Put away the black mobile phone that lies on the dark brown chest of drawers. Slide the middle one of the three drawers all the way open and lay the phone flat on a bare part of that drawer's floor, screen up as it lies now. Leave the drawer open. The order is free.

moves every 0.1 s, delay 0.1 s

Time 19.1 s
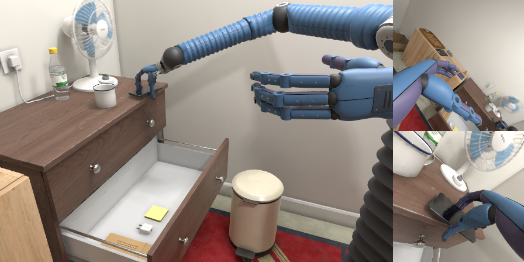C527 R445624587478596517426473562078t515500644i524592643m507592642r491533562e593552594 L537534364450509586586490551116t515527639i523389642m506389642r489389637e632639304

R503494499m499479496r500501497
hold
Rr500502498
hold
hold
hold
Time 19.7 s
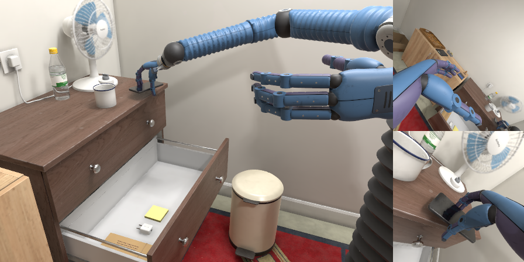C527 R446621587479596517426473562078t515500644i524592643m506592642r491535558e593553594 L537534364450510586586490551116t515527639i523389642m506389642r489389637e632639304

R503499500
hold
hold
Rt501528502i498480498
hold
hold
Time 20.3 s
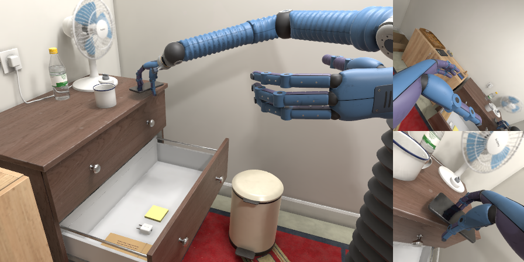C527 R446622587478596517426472562078t515499644i523592643m506592642r491535558e594554594 L537534364450509586586490551116t515527639i523389642m506389642r489389637e632639304

R512500493501497501500
R524500487502495503500
R538500483503493504500e545556506
R545499479503492505500e550551504
R549505477503491506500e554547502
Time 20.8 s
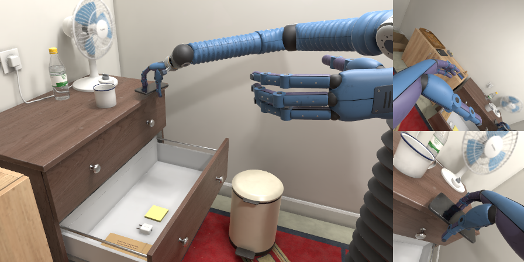C527 R457621582473595518423468554079t515499644i523592643m506592642r491535558e612576597 L537534364450509586586490551116t515527639i523389642m506389642r489389637e633639304

R548512475504490506500t501528503e554542499
R543525477504491506500e548536496 L501501499
R535535479503492505500e540529494
R524546484502493503500e528525493
R513552489501495503500e517524491
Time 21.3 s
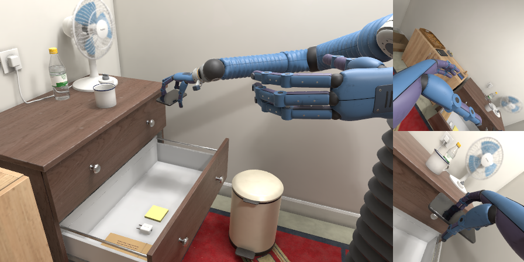C527 R478633570461590519419457540078t515499644i523592643m506592642r491535558e635595594 L537534363450509586586490551116t515527639i523389642m506389642r489389637e633639304

R504555493500496502500
R500554495500497501500
R498553496500498500500e496524487
R497554497499499499500e493520488
R497553498498499496500
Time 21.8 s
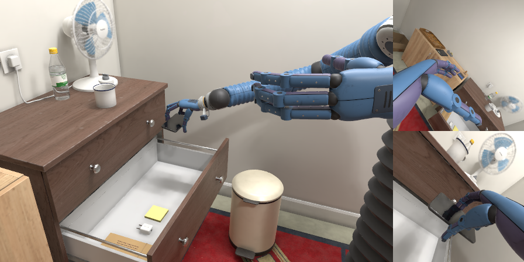C527 R479662567458589517418455534078t515499644i523592642m506592642r491535558e636608588 L537534364450510586586490551116t515527639i523389642m506389642r489389637e632639304

R497553499498499494500
R497553500497499492500e480507493
R497553500496499490500t500527503m501480497e475500496
R496552501495500488500e469495498
R497552501494500487500e466495496
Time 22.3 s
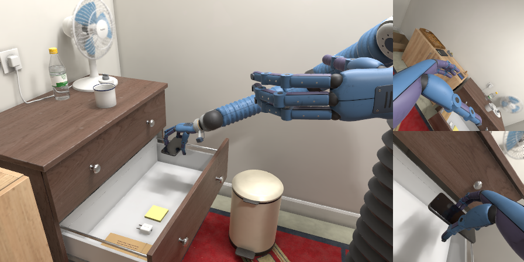C527 R477692567472595512412469535078t515499644i523592643m506592642r491535558e625612584 L537534363450510586585490551116t515527639i523389642m506389642r489389637e632639304

R497551502494500486500
R497550502494500486500
R497548502495500488500
R498546501496500490500
R499540500497500493500
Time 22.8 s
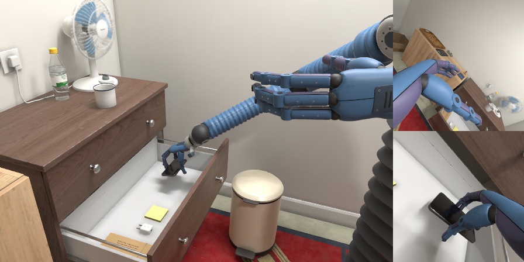C527 R476720567495600502407495537077t514500645i523592643m507592643r491535558e609614577 L537534364450510586586490551116t515527639i523389642m506389642r489389637e633639304

R499533500498500496500t501520502i499484499m499483497
R500524499499500498500t500508501i500494500m500494499
R501516499t500500501i500501500m501500500
R501507500t500499502m501500500
Rt500499500i500501500m500501500
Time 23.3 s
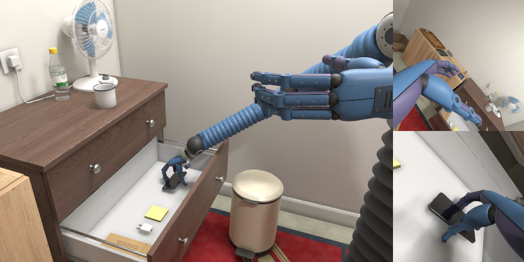C527 R476734567502600499407502537081t514498645i523593643m507593643r491535558e604620570 L537534363450510586586490551116t515527639i523389642m506389642r489389637e633639304

Rt500500498
Rt500497497i500503500m500503500
Rt500493499i500506500m500507500r500499503
Rt501494501m500508500r500498506
R500500500t501491499m499507500r500498507
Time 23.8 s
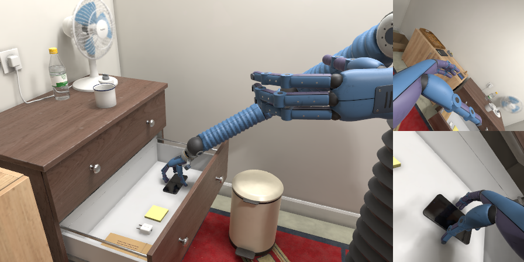C527 R476734567501600499407501537091t514492643i523598643m507598642r491534560e604620570 L537534363450509586586490551116t515527639i523389642m506389642r489389637e633639304

R500501500t500491498r500499507
R500501500r500498506
Rt500496499m500502500
Rt501499499r500499502
hold
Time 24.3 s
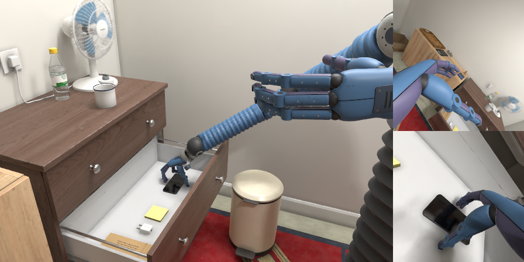C527 R476734567501600499407501537103t514483642i523599643m506602642r491531570e604621570 L537534363450509586586490551116t515527639i523389642m506389642r489389637e633639304

Ri500501500m500501500
R501498500
R501494500m500500499
R500485500m500499500e499488509
R500473500m500498501e500481515
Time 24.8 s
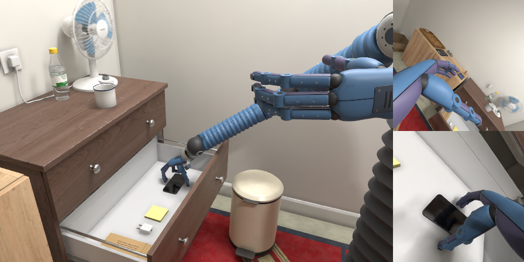C527 R476733567501600499407501537103t515483641i523600643m506602641r491531570e605619572 L537534364450510586586490551116t515527639i523389642m506389642r489389637e633639304

R501462500m500498501e504475520
R502454499501500502500e507470524
R503450499502500504500e511470525
R504449498503500507500e516473523
R506449497504500509500e521478520
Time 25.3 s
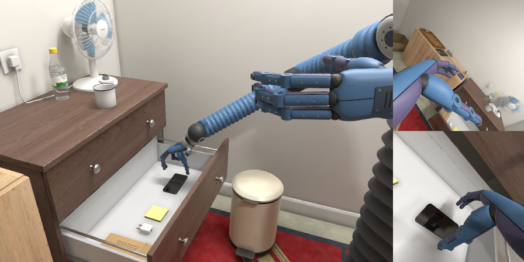C527 R477710567497600501407496537102t515483641i523600643m506600642r491531570e610604584 L537534364450509586586490551116t515527639i523389642m506389642r489389637e632640304

R507448497504500511500e525482517
R508449497504500512500
R509449497505500512500
R511450496505500512500
R513451495505500512500e533501505
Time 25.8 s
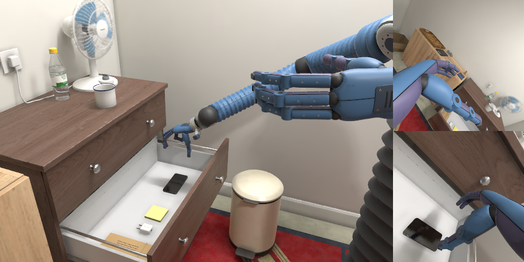C527 R479683566476597510410475536102t515483641i523600643m506600642r491531570e626599591 L537534363450509586586490551116t515527639i523389642m506389642r489389637e633639304

R516452495505500511500e533502504
R517453494504500511500e533505501
R516460495504500510500e529507499
R513469496503500507500
R509481497502500504500
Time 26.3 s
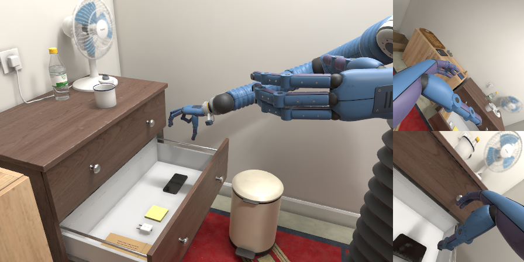C527 R486658563458589516417455533102t515483641i523600643m506600642r491531570e642601592 L537534363450509586586490551116t515527639i523389642m506389642r489389637e633639304

R504492499
hold
hold
hold
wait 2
R501500499
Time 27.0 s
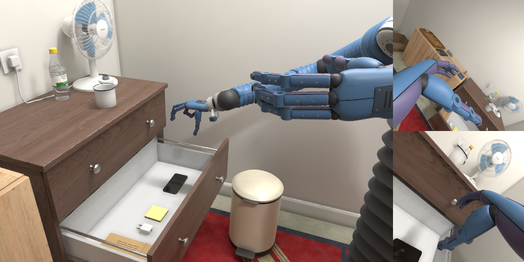C527 R487655563457588517418453533102t515483641i523600643m506600642r491531570e643602592 L537534364450509586586490551116t515527639i523389642m506389642r489389637e633639304

R501500498
hold
hold
hold
hold
hold
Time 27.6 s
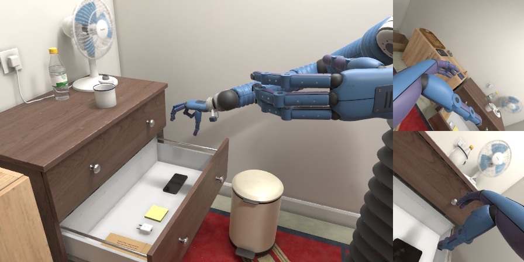C527 R487655563457588517418453533102t515483641i523600643m506600642r491531570e643602591 L537534363450509586586490551116t515527639i523389642m506389642r489389637e633639304

hold
hold
hold
hold
hold
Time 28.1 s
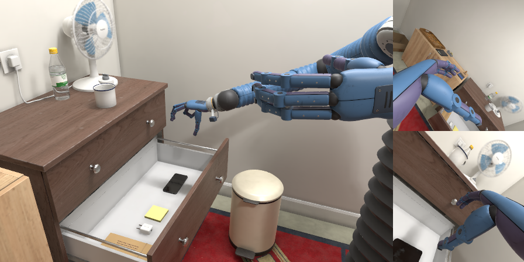C527 R487655563457588517418453533102t515483641i523600643m506600642r491531570e643602591 L537534363450509586586490551116t515527639i523389642m506389642r489389637e633639304

done
